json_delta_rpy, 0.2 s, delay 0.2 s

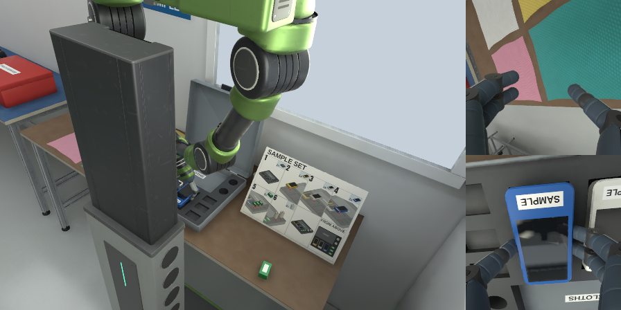R 265 158 61, -1 0 -100, 0 100 0, 60, tips 0 -37 145, 12 40 146, -12 39 146. L 247 549 184, 29 51 -81, -37 -72 -58, 60, tips 0 39 146, 12 -38 147, -12 -38 147. Base. Camera -472 -476 982, 70 40 -59, 55 -83 9

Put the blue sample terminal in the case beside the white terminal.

{"right": {"position": {"x": 0.1, "y": -0.2, "z": -2.2}, "grip": 0.36}}
